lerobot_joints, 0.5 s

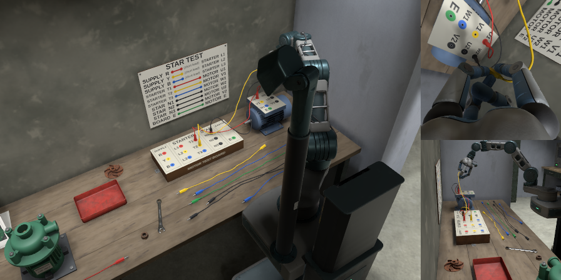R joints 59 -30 34 65 -29 53 4, 691 -307 1046, 49 7 -87, 87 -11 48, 0, tips 0 -17 158, 24 0 160, 0 -23 98, 1 0 147. Torso joints 571. Base. Camera -532 624 2006, 67 -32 -67, -49 -87 -7
{"j1.pos": 58.6, "j2.pos": -30.4, "j3.pos": 33.6, "j4.pos": 65.3, "j5.pos": -28.8, "j6.pos": 53.1, "j7.pos": 4.3, "grip.pos": 0, "thumb_x.pos": 0.0, "thumb_y.pos": -16.6, "thumb_z.pos": 157.5, "index_x.pos": 23.7, "index_y.pos": 0.0, "index_z.pos": 160.5, "middle_x.pos": 0.0, "middle_y.pos": -23.4, "middle_z.pos": 97.9, "ring_x.pos": 0.9, "ring_y.pos": 0.0, "ring_z.pos": 147.3, "t1.pos": 570.8, "forward.pos": 0.0, "left.pos": 0.0, "turn_left.pos": 0.0}

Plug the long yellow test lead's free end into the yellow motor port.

{"j1.pos": 68.8, "j2.pos": -41.3, "j3.pos": 24.4, "j4.pos": 95.7, "j5.pos": -22.5, "j6.pos": 28.5, "j7.pos": 14.2, "grip.pos": 0, "thumb_x.pos": 0.0, "thumb_y.pos": -16.5, "thumb_z.pos": 157.5, "index_x.pos": 6.4, "index_y.pos": 0.0, "index_z.pos": 153.1, "middle_x.pos": 0.0, "middle_y.pos": -23.9, "middle_z.pos": 97.9, "ring_x.pos": 7.7, "ring_y.pos": 0.0, "ring_z.pos": 142.2, "t1.pos": 570.7, "forward.pos": 0.0, "left.pos": 0.0, "turn_left.pos": 0.0}
